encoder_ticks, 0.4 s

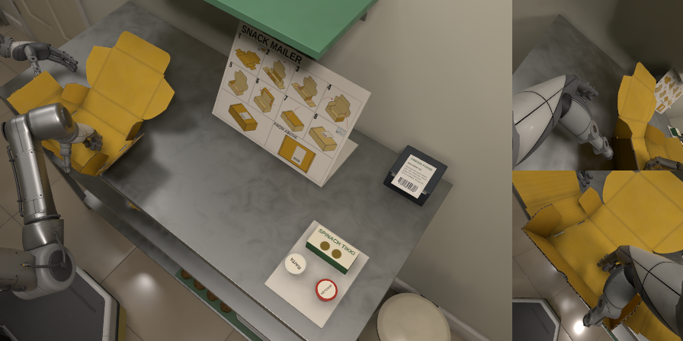R joints 18 11 -44 110 18 -94 36, 475 -13 889, -35 1 -94, 88 36 -32, 102, tips 9 -7 133, 25 113 135, 6 111 135, -11 113 131. L joints 27 52 -39 74 129 -38 16, 646 285 920, -7 -96 -26, -93 -4 36, 104, tips 9 10 133, 25 -112 134, 7 -113 135, -11 -113 132. Torso joints 873. Base. Camera 278 -821 1872, 41 33 -85, 62 -78 0
2253,2178,1551,3300,2253,982,2460,102,9,-7,133,25,113,135,6,111,135,-11,113,131,2360,2644,1600,2891,3514,1615,2233,104,9,10,133,25,-112,134,7,-113,135,-11,-113,132,873,0,0,2048

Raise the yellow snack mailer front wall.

2258,2176,1554,3278,2272,981,2453,103,9,-5,134,25,113,135,6,132,132,-11,113,131,2361,2643,1600,2888,3514,1613,2233,104,9,10,133,25,-112,134,6,-113,135,-11,-113,132,872,0,0,2048
